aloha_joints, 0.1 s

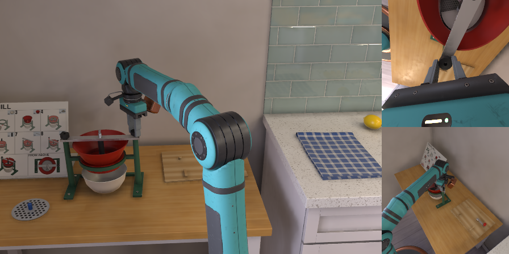R joints -17 3 90 0 86 82, 668 181 234, 0 0 -100, 91 42 0, 31. Camera -682 284 902, 88 -20 -44, -23 -97 0
[-0.289, 0.061, 1.575, 0.003, 1.505, 1.424, 0.28]

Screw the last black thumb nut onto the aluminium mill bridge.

[-0.288, 0.061, 1.578, 0.003, 1.501, 2.077, 0.00]
